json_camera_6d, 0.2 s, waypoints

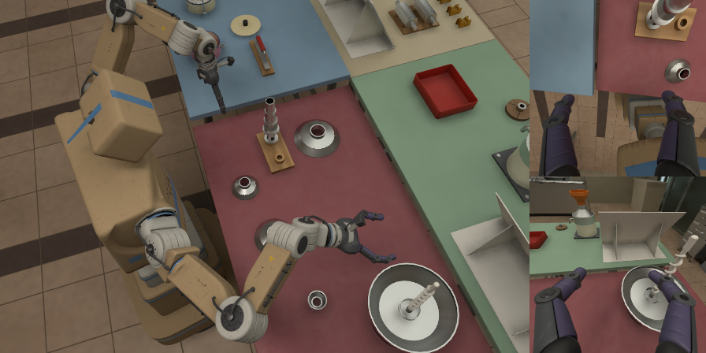R 309 155 1130, 92 7 39, 14 86 -50, 93, tips 0 -55 146, 0 55 147. L -170 -275 1479, 5 48 87, 45 77 -45, 126, tips 0 75 146, 0 -74 147. Base. Camera 2153, -3 -49 -87
{"right": {"position": [0.309, 0.155, 1.130], "rotation": [0.368, -0.511, -0.777, 0.139, 0.856, -0.498], "gripper": 0.093, "thumb": [0.000, -0.055, 0.146], "index": [0.000, 0.055, 0.147]}, "left": {"position": [-0.170, -0.275, 1.479], "rotation": [0.891, -0.417, 0.177, 0.450, 0.770, -0.452], "gripper": 0.126, "thumb": [0.000, 0.075, 0.146], "index": [0.000, -0.074, 0.147]}, "base": [0.000, 0.000, 0.000]}

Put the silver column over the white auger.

{"right": {"position": [0.289, 0.117, 1.164], "rotation": [0.358, -0.552, -0.753, 0.259, 0.833, -0.488], "gripper": 0.093, "thumb": [0.000, -0.055, 0.146], "index": [0.000, 0.055, 0.146]}, "left": {"position": [-0.170, -0.275, 1.479], "rotation": [0.891, -0.417, 0.176, 0.450, 0.770, -0.452], "gripper": 0.126, "thumb": [0.000, 0.075, 0.146], "index": [0.000, -0.074, 0.147]}, "base": [0.000, 0.000, 0.000]}
